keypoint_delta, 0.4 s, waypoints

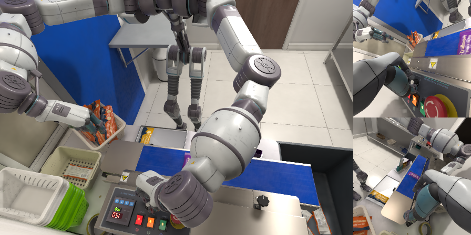R -379 521 383, -9 98 15, 98 11 -17, 48, tips 21 11 154, 21 105 155, 9 54 93. L -163 612 148, -34 90 -27, 64 1 -77, 5, tips 22 -40 153, 25 -75 155, 9 -56 79. Base. Camera 916, -10 79 61, 99 12 0

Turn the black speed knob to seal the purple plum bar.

R500499501496500500505501499t500500500i500500500m500500500 L501499501499501504505501496t502481494i503520493m500500500 B500500500
